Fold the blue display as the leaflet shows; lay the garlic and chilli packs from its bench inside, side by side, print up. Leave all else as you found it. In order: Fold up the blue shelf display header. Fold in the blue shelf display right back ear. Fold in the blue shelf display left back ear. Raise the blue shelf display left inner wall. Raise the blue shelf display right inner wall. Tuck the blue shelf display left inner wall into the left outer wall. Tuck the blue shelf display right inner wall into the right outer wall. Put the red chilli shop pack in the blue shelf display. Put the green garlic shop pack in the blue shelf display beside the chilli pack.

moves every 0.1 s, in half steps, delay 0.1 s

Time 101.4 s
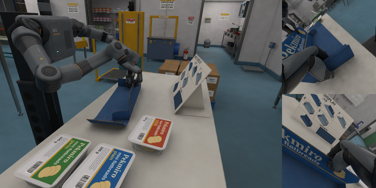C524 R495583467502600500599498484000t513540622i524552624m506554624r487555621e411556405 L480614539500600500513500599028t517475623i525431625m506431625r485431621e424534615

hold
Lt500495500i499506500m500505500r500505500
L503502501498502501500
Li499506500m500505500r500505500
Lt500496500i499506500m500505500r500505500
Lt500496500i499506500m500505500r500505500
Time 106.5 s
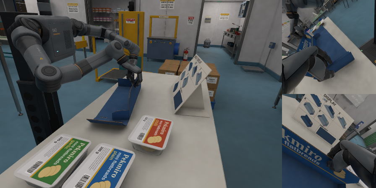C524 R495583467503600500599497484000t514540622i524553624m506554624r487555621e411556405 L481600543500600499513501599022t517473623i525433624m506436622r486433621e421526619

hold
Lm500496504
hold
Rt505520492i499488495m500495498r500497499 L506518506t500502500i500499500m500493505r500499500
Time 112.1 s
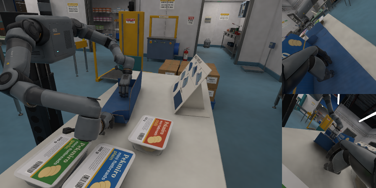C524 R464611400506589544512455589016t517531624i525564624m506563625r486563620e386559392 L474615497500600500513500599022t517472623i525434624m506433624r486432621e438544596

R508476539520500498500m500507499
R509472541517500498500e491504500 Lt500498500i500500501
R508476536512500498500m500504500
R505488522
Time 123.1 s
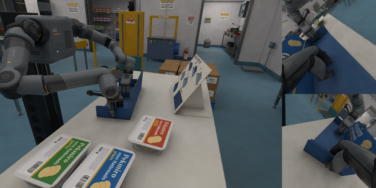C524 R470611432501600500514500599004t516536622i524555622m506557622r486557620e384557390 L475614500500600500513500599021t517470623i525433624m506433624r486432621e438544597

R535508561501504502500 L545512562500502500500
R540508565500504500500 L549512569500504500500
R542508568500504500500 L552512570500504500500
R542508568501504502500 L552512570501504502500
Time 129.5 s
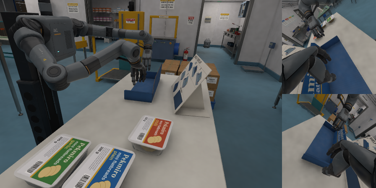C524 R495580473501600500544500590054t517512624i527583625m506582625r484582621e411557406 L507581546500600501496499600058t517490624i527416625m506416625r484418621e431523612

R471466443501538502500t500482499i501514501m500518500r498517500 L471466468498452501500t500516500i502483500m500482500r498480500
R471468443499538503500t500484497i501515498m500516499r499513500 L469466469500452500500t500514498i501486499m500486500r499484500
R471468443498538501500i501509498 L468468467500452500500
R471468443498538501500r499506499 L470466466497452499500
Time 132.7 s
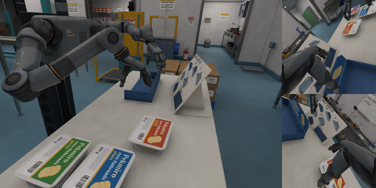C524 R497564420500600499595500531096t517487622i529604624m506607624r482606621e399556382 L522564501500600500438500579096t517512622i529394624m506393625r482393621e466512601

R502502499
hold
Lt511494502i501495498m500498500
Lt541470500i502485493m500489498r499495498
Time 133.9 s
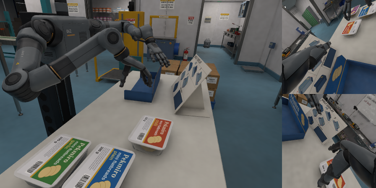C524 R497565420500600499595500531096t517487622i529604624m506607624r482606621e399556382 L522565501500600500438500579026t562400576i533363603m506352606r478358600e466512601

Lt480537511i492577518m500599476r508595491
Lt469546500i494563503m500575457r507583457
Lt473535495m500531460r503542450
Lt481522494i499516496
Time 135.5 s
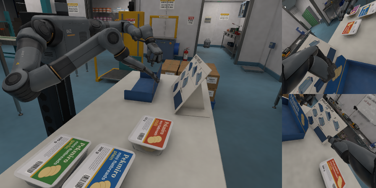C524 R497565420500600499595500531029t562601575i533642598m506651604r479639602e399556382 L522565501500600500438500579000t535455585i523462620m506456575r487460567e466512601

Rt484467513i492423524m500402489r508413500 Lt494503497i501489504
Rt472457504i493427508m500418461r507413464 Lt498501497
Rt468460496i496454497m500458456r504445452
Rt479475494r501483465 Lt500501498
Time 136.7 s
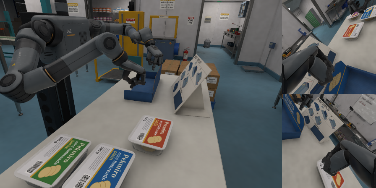C524 R498567412505600504596494527000t535547586i522531615m506544575r487541567e393557382 L522568491501600494436506577000t529459582i523453624m506456575r487460567e471519596

R505526429509512488500t493494495i501516508 L501526406484492495500t499499498
R505528429509510488500t493494494i501513506 L501526409482492496500t498498498i500499500
R505528429511510487500t493493495i501516508 L502528408482492496500
R505526429511512487500t493493494i501515507 L504528407484492495500t498498498e515560431
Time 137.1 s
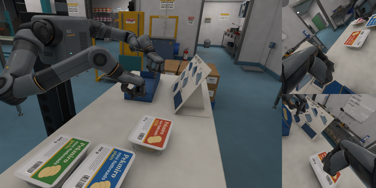C524 R499573397515598511597484518000t535546586i522531615m506544575r487541567e385561384 L523573470504598482432516572000t528459581i523453624m506456575r487460567e478533583

R505526429511512487500t494493495i501518509 L501528406484492495500e509556429
R505528429511512487500t494493495i501516508 L501528406481492494500e501558427
R505526429508512486500i501518509 L502528408481492494500
R506526431508512486500t497499498 L502528408484492495500
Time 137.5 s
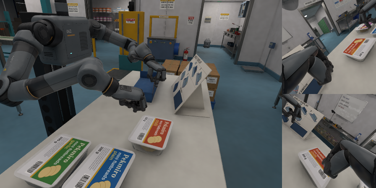C524 R501580379526595518596472506000t530541582i523545622m506544575r487541567e381564386 L524580446509595469428527564000t526458581i523454623m506456575r487460567e481548563

R506526431511512487500t498500498i500502501 L502528408484492495500
R506526431511510487500t498500498i500501501 L502528408484492495500
R504522441508508489500t497501498 L503524421484492495500
R503518455507508492500i500499500 L502518440486494496500
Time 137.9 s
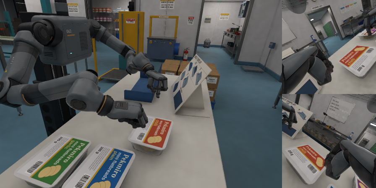C524 R503585364537590523593463496000t527541582i524549624m506544575r487541567e382566388 L525586426513591460426536556000t526458581i523454623m506456575r487460567e476558545

R501510472504506495500t498502499i500498499 L502510465
Ri500499500 L500504487
Ri500499500 Le502498499
Rt499501499i500499500
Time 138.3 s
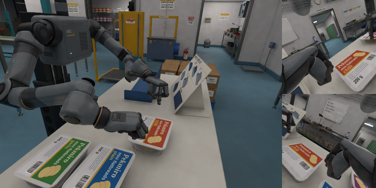C524 R503587359540588524591460492000t525543581i524548624m506544575r487541567e383566388 L525588419515589456425539553000t526458581i523454623m506456575r487460567e475560540

R500500500i500499500
Rt499501499
hold
hold
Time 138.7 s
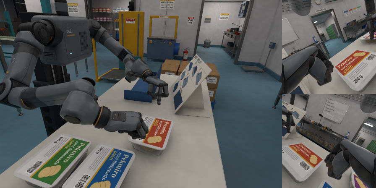C524 R503587359540588524592461492000t524543581i523547624m506544575r487541567e383566388 L525588419515588456425540553000t526458581i523454623m506456575r487460567e475560541

R501498502 L503498501
hold
hold
hold
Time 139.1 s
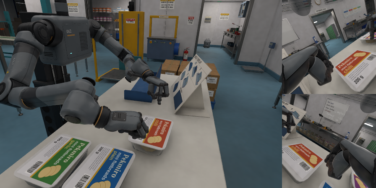C524 R503587359540588524592461492000t524543581i523547624m506544575r487541567e383566388 L525587420515588456425540553000t526458581i523454623m506456575r487460567e475559541

R504522500 L504524498
R511550499 L509550495498500501500
R514570501 L511572494
R513578502499500498500 L510580493
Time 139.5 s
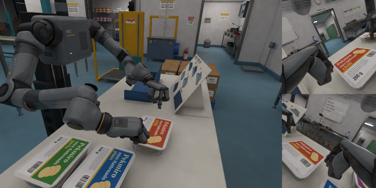C524 R505596359540588524592461492000t524543581i523547624m506544575r487541567e386568390 L527596419515588455425540553000t526458581i523454623m506456575r487460567e472563538

R508574507 L502576492e471524477
R504560512 L494558489e475518475
R505534518 L490534482e481512474
R508512523 L490512478e488504474
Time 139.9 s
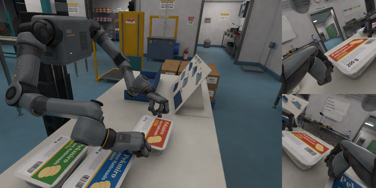C524 R507608362541588524591460492000t524543581i523547624m506544575r487541567e388571393 L526609416515588455425540553000t526458581i523454623m506456575r487460567e467567532

R505504518t500501500 L493502483e494500485
Le496500493
Ri500502501
Rt500502499 Lt499498499
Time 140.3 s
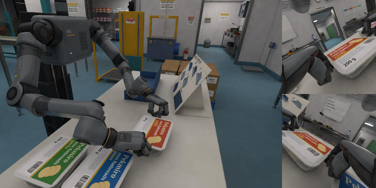C524 R507609363541588524591460492000t524543581i523545623m506544575r487541567e387571394 L527610415515588455425540552000t526458581i523455623m506456575r487460567e466567531

R503500510i500503501 L493494490
R503486510500500500500 L493482490
R506468511 L493464490t499498499
R506444511 L492440489i500496501
R505428513 L491424491e528474510
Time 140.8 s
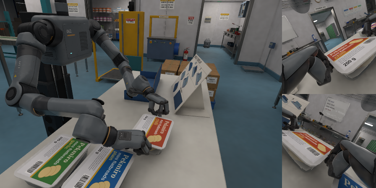C524 R507605363541588524591460491000t524544580i523544623m506544575r487541567e386571393 L527606415515588455424539552000t525458581i523455623m506456575r487460567e468565533

R506420519 L494416497t499498499e533468514
R510420527 L497416504i500495502e533466519
R516420534 L503418514e531468524
R521422543i500505502 L507422526i500495502e530468529
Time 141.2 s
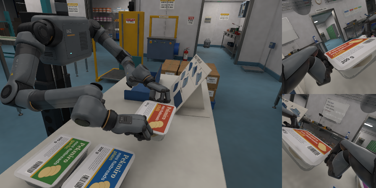C524 R508589365541588524591460491000t524544580i523544623m506544575r487541567e386568390 L528589417515588455424540552000t524457581i523454623m506456575r487460567e475559538

R523428551t500499500 L510428531e527466533
R523430556i500506502 L512428535e526464536
R523432556i501507502 L511430537i500496501e524466537
R525432555t500501500 L513430536e522464536
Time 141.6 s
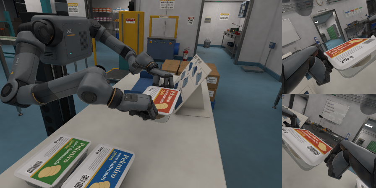C524 R512574374541588524591460491000t524543581i523546624m506544575r487541567e389566389 L532575425515588455424540552000t524457581i523453624m506456575r487460567e480553547

R524432553i501507502 L512434535e520462532
R522438549 L510438531i500495502e516464530
R518452542i501507502 L506450524e512472523
R513464532 L501464515e509478513
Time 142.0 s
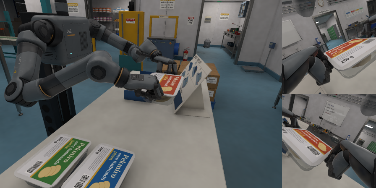C524 R516563382541588524591460492000t524543581i523547624m506544575r487541567e393565388 L536563433515588455424540552000t524457581i523453624m506456575r487460567e483547553

R507480521 L496480502e505488504
Le504492498
Ri501507502 L491496491
hold
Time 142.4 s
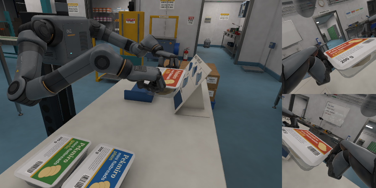C524 R518558385541588524591460491000t524543581i524547624m506544575r487541567e396564388 L537559436515588455424540552000t524457581i524452624m506456575r487460567e484545555

R501498515 L490496494
R498498530 L485498510499500498500i500496501
R493500549500496500500 L479500529
R487502573500494500500 L472502554
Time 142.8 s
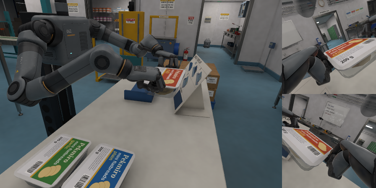C524 R517558386541588524591460491000t524544581i524548624m506544575r487541567e395564388 L537559438516588455424540552000t524457581i524453624m506456575r487460567e483545557

R482504589497494499500 L468504572502500499500
R480506597497494499500 L466506580
R481506599500492500500 L466506580i500494502e470492582
R481506599500492500500 L466506580500500500500e465486583
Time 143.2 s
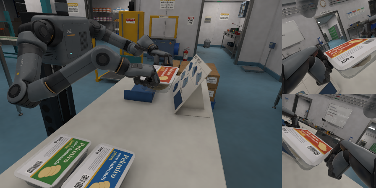C524 R513560404540588525591459495000t524544581i524548624m506544575r487541567e391570392 L531560456517588455424541550000t524457581i523453624m506456575r487460567e476546576

R481506599500492500500 L466508580
R479506600499492498500 L466508580503500501500i500495501
R479504600499492498500 L466506580503500501500
R479506600500492500500 L464506581
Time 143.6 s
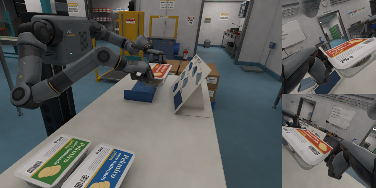C524 R509562423540588527591459500000t524544581i524548624m506544575r487541567e390574397 L526562475518588455423540549000t524456581i524453624m506456575r487460567e466542594

R479506600500492500500i501508502 L464508581500500500500
R478506598500492500500 L466508580
R478506598500492500500e508524539 L468506579502500499500e436438562
R480506597499494498500e509524541 L468506579502500499500i501494502
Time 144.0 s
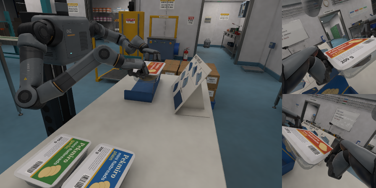C524 R505563439539588528591459504000t524544581i524548624m506544575r487541567e390577402 L521564491518587455422541548000t524457581i523453624m506456575r487460567e455536606

R480506597499494498500 L468508579503498501500
R481504587500492500500 L469506569e437428534
R483502578 L470504557i500495501e443434524
R484502572500494500500e514508517 L471506552i500495501e444454519
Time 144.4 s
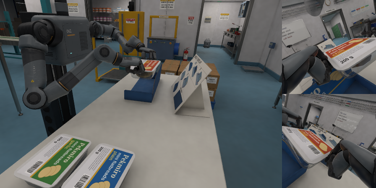C524 R500565458538588530590458508000t524544581i524548624m506544575r487541567e391581409 L516566510519588456421540546000t524457581i524452624m506456575r487460567e439521617

R484504572500494500500e511512528 L471506552e441472516
R484504572499494498500 L472504554502500499500i501493502e437480514
R483504578500494500500 L472504558i501492502
R481504587500494500500 L471506568
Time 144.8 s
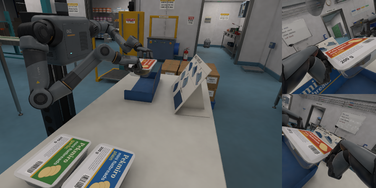C524 R497566471538587531590458511000t524544581i524547624m506544575r487541567e392584415 L512567523519588456421540546000t524457581i523453624m506456575r487460567e426514620

R484506584500494500500 L472506565503500501500i501492502
R488504566500494500500 L479502545502500499500
R490502549i501509502 L485498526i501492502
R492502541500496500500 L484500518e476502502
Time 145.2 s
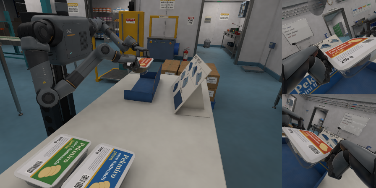C524 R494568486536587532589457514000t524544581i524547624m506544575r487541567e394586422 L507568538520588456420541544000t524457581i524452624m506456575r487460567e412510622

R491502539 L484504518e476514502
R489502547500496500500 L479510528502502504500i501491502e468522499
R485504569500496500500 L474508548e448530496
R481504587499494498500e530500522 L470506566e430536492
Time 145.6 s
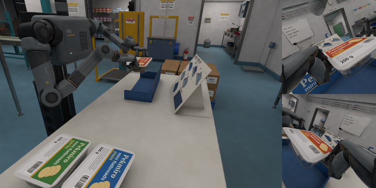C524 R491569495536587533589457516000t524544581i524547624m506544575r487541567e395587427 L505569547520588457420540544000t524457581i524451624m506456575r487460567e401515621

R479504596499492498500e553488501 L468506574500500500500e426542485
R479506596500492500500e563484498 L468508574e430550479
R479508596500494500500e570480503 L469508573503500501500i501491502e438558474
R477508597500494500500i501510502e575476509 L472508574e450562470
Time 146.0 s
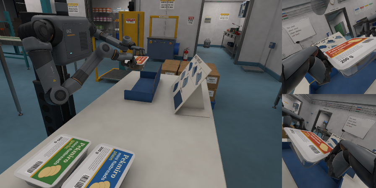C524 R487570511535587534588457520000t524544581i523547624m506544575r487541567e403585427 L500571564521587456419541543000t524457581i524451624m506456575r487460567e389523618

R477506597500492500500e557482530 L472508574e461564469
R478506598500492500500e536492553 L470508575501500502500e468566467
R478506598499492498500e525496564 L470508575e479566466
R477512592499492498500e519498560 L472514570e491566466
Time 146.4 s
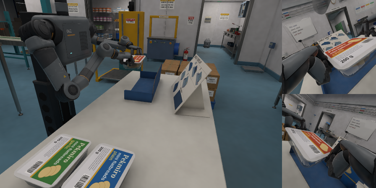C524 R482573532534587536587456524000t524544581i523547624m506544575r487541567e415582435 L493573585522588457418540541000t524456581i524451624m506456575r487460567e378541609

R482532576e506500545 L478534553502502499500e498556471
R488550554500496500500i501511503e495502525 L487554530e503538480
R494552531e491504509 L494554506503502501500e502524487
R497540515e492504502 L497540490
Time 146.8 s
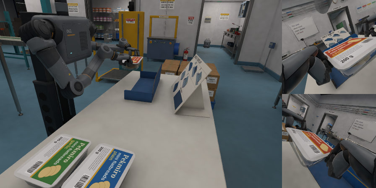C524 R479581545533587536585456527000t524544581i523547624m506544575r487541567e415582440 L490582598522587456418541540000t524456581i524451624m506456575r487460567e379551604

R498522508i501512503e496502502 L499520485
Li501490502
R499498510i501512503
Ri501513503
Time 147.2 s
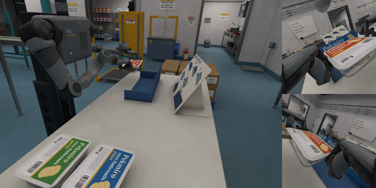C524 R479585545533587537585456527000t524544581i524548624m506544575r487541567e414583440 L489586598522588457418540540000t524456581i524451624m506456575r487460567e379552604

R500500509 L502502483
R505514504500500500500 L506516478
R509530500500502500500 L513530474502506499500
R511544499i501514503 L516544475
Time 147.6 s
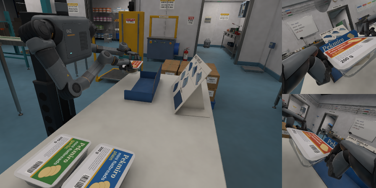C524 R480588544534587537585455527000t524544581i524548624m506544575r487541567e413583439 L490588597521588457418540540000t524456581i524451624m506456575r487460567e380552604

R510552501 L515552478
R506556503500500500500i501514503 L508556482
R504554507e496502500 L504554482
R502544508 L502546483
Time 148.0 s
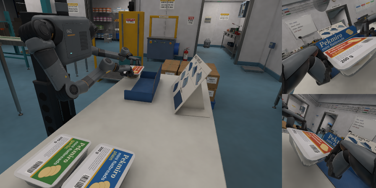C524 R482601543534587536586456526000t524544581i524549624m506544575r487541567e410584437 L493601596521588456418540541000t524456581i524451624m506456575r487460567e384558602

R502534508 L503538485
R502530508 L503530485
R502524508 L503524485
R500512509 L501514486
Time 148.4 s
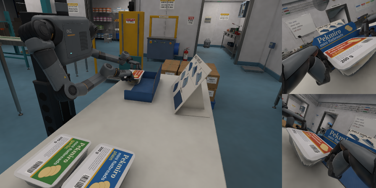C524 R483608542534587536586456526000t524544581i524549624m506544575r487541567e409585437 L494608596521588456418540542000t524456581i524451624m506456575r487460567e386561601

hold
hold
hold
R499496512e512496505
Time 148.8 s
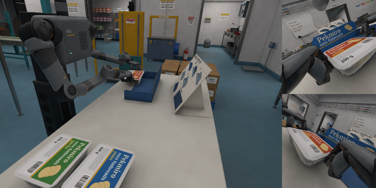C524 R482609542534587536586455526000t524544581i524550625m506544575r487541567e408585437 L494609596522588457419541542000t524456581i524451624m506456575r487460567e386561600

Re530488497
Re549480489
Re557474487
Re558470489
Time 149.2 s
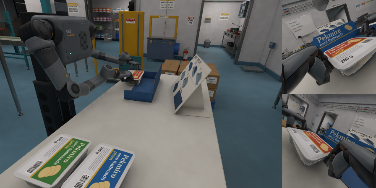C524 R482609542534587537586455526000t524544581i524550625m506544575r487541567e416581433 L494609596522588457419541542000t524456581i524451624m506456575r487460567e386561600

R499496503e547472486 L502502495i501491502m500501500
R496494488e523482476 L502502512
R482496480493496499500i501510502 L491502530505498497500
R455496488483498498500i500503500 L464498535515496490500m500501499
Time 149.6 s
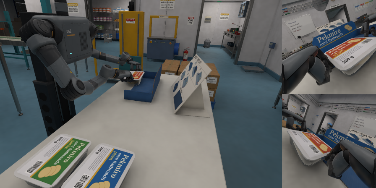C524 R481608540534587536585455528000t524544581i524557627m506544575r487541567e422577428 L493609599522588458419541542000t524456580i524447626m506457575r487460567e386561601

R428496505477500495500i499493498 L432494526521498484500i500503499e434494467
R407494525471500493500i499492498 L407494514524500480500i500505498m500499500
R415496548474500494500i499494498e493512567 L404496491521500484500i500505498m500499500
R443496576485500497500 L419498455511500492500i500501500
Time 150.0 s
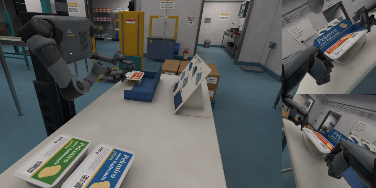C524 R464607545538590520583457536000t524544581i524548624m506544575r487541567e419580436 L476608602534590473424543548000t524456581i524453624m506456575r487460567e369558590

R483500582493500499500e489506588 L454500436
R523500558e501496561 L500502441500502500500
R550500525e533478523 L537502455i500501500
R566500501e545474499 L558500469
